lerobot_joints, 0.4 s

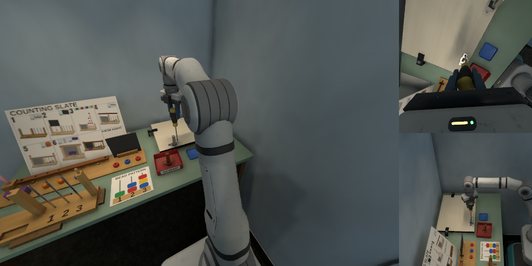R joints 3 19 74 1 88 -124, 591 -25 203, -1 1 -100, -85 -52 1, 31. Torso joints 227. Base. Camera 3 113 515, 74 -34 -58, -42 -91 0
{"j1.pos": 2.9, "j2.pos": 18.6, "j3.pos": 73.8, "j4.pos": 0.6, "j5.pos": 88.4, "j6.pos": -124.4, "grip.pos": 28, "t1.pos": 226.8, "forward.pos": 0.0, "left.pos": 0.0, "turn_left.pos": 0.0}

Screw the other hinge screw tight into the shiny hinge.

{"j1.pos": 2.9, "j2.pos": 18.7, "j3.pos": 74.5, "j4.pos": 0.4, "j5.pos": 87.7, "j6.pos": -166.5, "grip.pos": 0, "t1.pos": 226.9, "forward.pos": 0.1, "left.pos": 0.0, "turn_left.pos": 0.0}
